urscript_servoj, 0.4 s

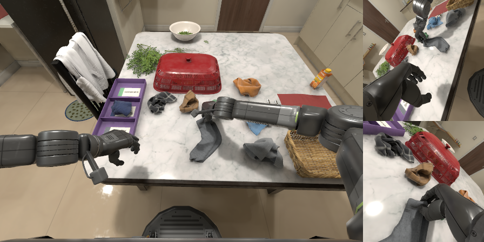R joints 70 33 -98 90 35 -51 69, 539 -115 38, 0 0 -100, 98 18 1, 0, tips 16 43 123, 21 59 126, 4 57 125, -12 54 122, -28 55 109. L joints 97 71 -124 143 39 -44 51, 302 179 146, 0 0 -100, -77 64 0, 40, tips 15 -19 124, 21 -74 125, 4 -74 125, -13 -75 121, -28 -77 110. Torso joints 321. Base. Head 0 52. Camera 77 1 644, 60 0 -80, 0 -100 0
servoj([1.2287, 0.5835, -1.7115, 1.5648, 0.6121, -0.8927, 1.2033]) # right
rq_move(254) # right
set_thumb([0.016, 0.043, 0.123]) # right
set_index([0.021, 0.059, 0.126]) # right
set_middle([0.004, 0.057, 0.125]) # right
set_ring([-0.012, 0.054, 0.122]) # right
set_little([-0.028, 0.055, 0.109]) # right
servoj([1.7003, 1.2414, -2.1632, 2.4951, 0.6727, -0.7697, 0.8972]) # left
rq_move(149) # left
set_thumb([0.015, -0.019, 0.124]) # left
set_index([0.021, -0.074, 0.125]) # left
set_middle([0.004, -0.074, 0.125]) # left
set_ring([-0.013, -0.075, 0.121]) # left
set_little([-0.028, -0.077, 0.110]) # left
set_torso([0.321])
set_base([0.000, 0.000, 0.0000])
set_head([0.0008, 0.9063])

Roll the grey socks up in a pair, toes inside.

servoj([1.2353, 0.5566, -1.7223, 1.5161, 0.6271, -0.8775, 1.1885]) # right
rq_move(197) # right
set_thumb([0.015, 0.027, 0.124]) # right
set_index([0.021, 0.067, 0.125]) # right
set_middle([0.004, 0.066, 0.125]) # right
set_ring([-0.012, 0.066, 0.122]) # right
set_little([-0.027, 0.067, 0.109]) # right
servoj([1.7022, 1.2422, -2.1629, 2.4961, 0.6750, -0.7704, 0.8960]) # left
rq_move(150) # left
set_index([0.021, -0.075, 0.125]) # left
set_base([0.000, 0.000, 0.0001])
set_head([-0.0015, 0.9043])
